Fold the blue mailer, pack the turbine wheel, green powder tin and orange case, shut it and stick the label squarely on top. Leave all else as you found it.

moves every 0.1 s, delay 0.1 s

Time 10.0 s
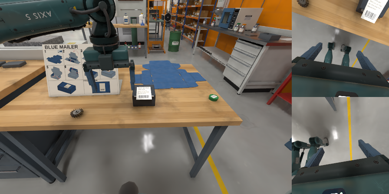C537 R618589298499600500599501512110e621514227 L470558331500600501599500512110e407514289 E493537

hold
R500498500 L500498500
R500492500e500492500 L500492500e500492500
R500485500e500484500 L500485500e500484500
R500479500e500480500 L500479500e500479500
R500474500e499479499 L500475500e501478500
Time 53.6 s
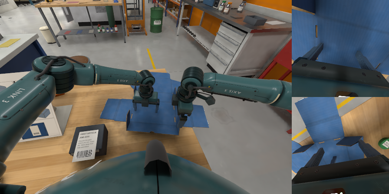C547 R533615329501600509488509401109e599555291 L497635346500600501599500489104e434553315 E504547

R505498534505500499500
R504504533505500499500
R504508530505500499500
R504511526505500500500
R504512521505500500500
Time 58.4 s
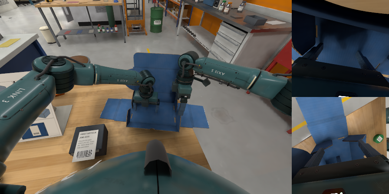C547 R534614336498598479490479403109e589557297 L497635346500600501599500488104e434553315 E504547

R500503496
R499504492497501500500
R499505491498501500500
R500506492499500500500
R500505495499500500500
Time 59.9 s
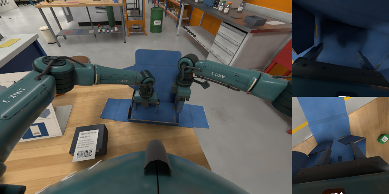C547 R534617339499599486489486402055e590558297 L497635347501600501599500488104e434553315 E504547

R503516509511500498483
R503517508514500498500
R502515506515500498500
R502514504509499499500
hold
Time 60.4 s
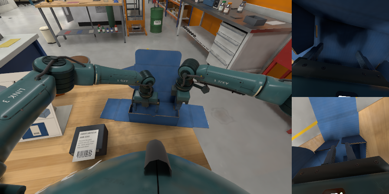C547 R534618342501600509489509401031e594558295 L497635346501600501599500488104e434553315 E504547

hold
L496503499499499503487
L495490500499499502472
L496477501499499500500
L497469503500499499468
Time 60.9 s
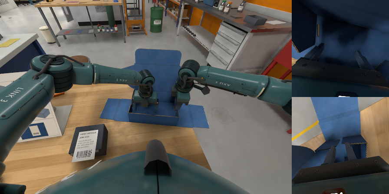C547 R534618341501599510490510401031e595557294 L496632345500600500599500489090e431550315 E504547

L495470503
L493471502499500501471
L492472502
L489474503500500500478
L478483504
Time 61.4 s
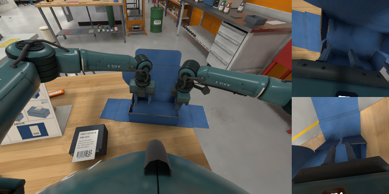C547 R534618341501599510490510401031e595557294 L492615346500600500599500490045e425541314 E504547

L465492505499500500486
L457498506e466493490
L454501506499500500490
L452505507
L452509508500500500494
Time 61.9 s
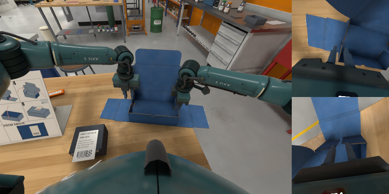C547 R534618341501599510490510401031e595557294 L471611348500600500599500490018e406538309 E504547

L454514508
L455517509499500501496
L455519509
L454520509500500500495
L455520509
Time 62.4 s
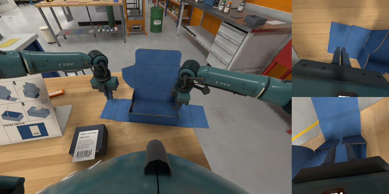C547 R534618341501599510490510401031e595557294 L445619352500600500599500490001e393542301 E504547

L458518508e486503490
L475511506e494500495
L492504503e498500499
Re500502499 Le499501501
hold
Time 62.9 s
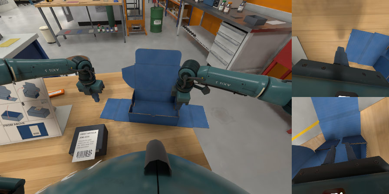C547 R534618341501599510490510401031e595557294 L431624355500600500599500489000e389543298 E504547

hold
hold
hold
L501502503
L501503503
hold
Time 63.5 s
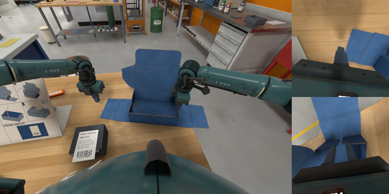C547 R534618341501599510490510401031e595557294 L431625355500600500599500490000e389544298 E504547

hold
hold
L504519503
L508534503
L508530502
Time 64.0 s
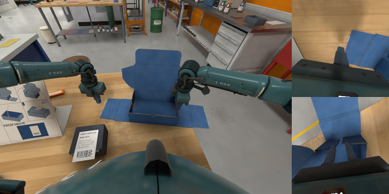C547 R534618341501599510490510401031e595557294 L433632355500600500599500490000e392548300 E504547

L507517501
L508508501
L510503501
L508498501
L506493500
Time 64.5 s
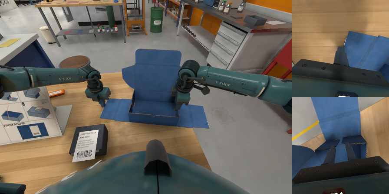C547 R534618341501599510490510401031e595557294 L436636356500600500599500490000e394550301 E504547

L508486500
L511481500
L515478500
L519478500
L524480500
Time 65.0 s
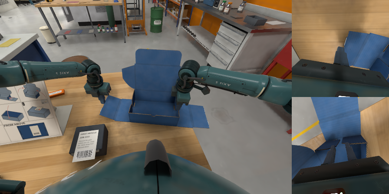C547 R534618341501599510490510401031e595557294 L438627355499600501600501490000e394546301 E504547

L524484500
L507497501
L486511503499500497500
L477521504499500494500
L479525504499500491500
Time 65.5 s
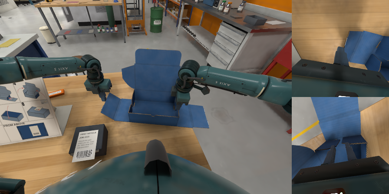C547 R534618341501599510490510401031e595557294 L438625355503600500599497490000e392546300 E504547

L487527503499500488500
L494527502499500488500
L498518501499500492500
hold
hold
